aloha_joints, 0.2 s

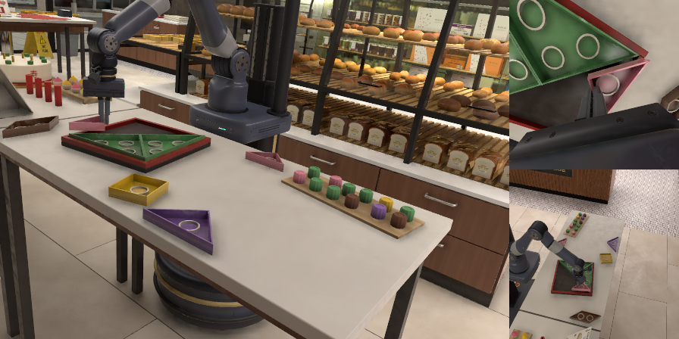R joints 5 45 79 -1 56 -60, 556 -42 889, 0 -1 -100, 82 -57 1, 2. Torso joints 491. Base. Camera 1290 1048 1269, -76 -54 -36, -62 78 11
[0.082, 0.780, 1.388, -0.009, 0.970, -1.045, 0.02, 0.491, 0.000, 0.000, 0.000]

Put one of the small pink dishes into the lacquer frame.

[0.079, 0.798, 1.397, -0.011, 0.939, -1.041, 0.00, 0.491, 0.000, 0.000, 0.000]
